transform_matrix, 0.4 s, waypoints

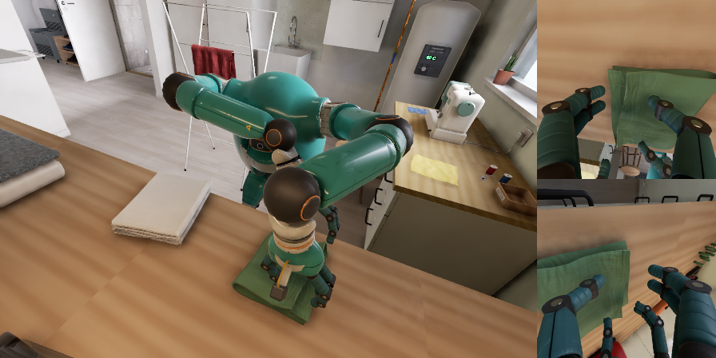R 500 292 67, 26 55 -79, -4 83 56, 59, tips 0 -39 145, 12 37 146, -12 37 146. L 624 294 56, -11 16 -98, -5 -99 -16, 59, tips 0 38 145, 12 -37 147, -12 -37 146. Camera 882 310 483, -75 -28 -60, -40 91 8
right matrix: -0.966 -0.040 0.256 0.500 0.112 0.826 0.553 0.292 -0.234 0.563 -0.793 0.067; gripper: 0.059; thumb: 0.000 -0.039 0.145; index: 0.012 0.037 0.146; middle: -0.012 0.037 0.146
left matrix: 0.993 -0.048 -0.106 0.624 -0.031 -0.987 0.160 0.294 -0.113 -0.155 -0.981 0.056; gripper: 0.059; thumb: 0.000 0.038 0.145; index: 0.012 -0.037 0.147; middle: -0.012 -0.037 0.146

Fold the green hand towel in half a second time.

right matrix: -0.965 -0.041 0.258 0.501 0.113 0.825 0.554 0.336 -0.235 0.564 -0.792 0.069; gripper: 0.060; index: 0.012 0.038 0.146; middle: -0.012 0.038 0.146
left matrix: 0.993 -0.047 -0.107 0.625 -0.030 -0.987 0.160 0.340 -0.113 -0.156 -0.981 0.054; gripper: 0.060; thumb: 0.000 0.039 0.145; index: 0.012 -0.038 0.146; middle: -0.012 -0.038 0.147
